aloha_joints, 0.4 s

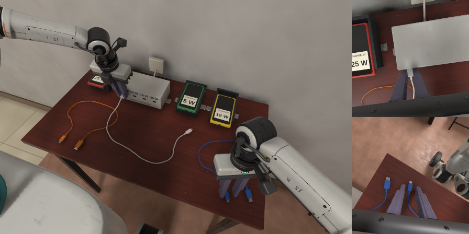R joints 122 74 -126 123 -82 91 23, 318 -351 33, -16 -8 -98, -40 92 0, 30. L joints 117 21 -127 88 -71 63 -123, 544 128 51, 17 1 -98, 2 -100 -1, 16. Torso joints 241. Base. Camera 111 -233 605, 58 17 -80, 34 -94 4
[2.049, 0.368, -2.209, 1.534, -1.232, 1.092, -2.139, 0.12, 2.128, 1.286, -2.191, 2.154, -1.424, 1.588, 0.396, 0.23, 0.241, 0.000, 0.000, 0.000]

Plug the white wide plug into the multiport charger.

[2.058, 0.382, -2.212, 1.564, -1.242, 1.080, -2.122, 0.00, 2.022, 1.298, -2.132, 2.156, -1.475, 1.565, 0.402, 0.23, 0.242, 0.001, 0.000, -0.001]
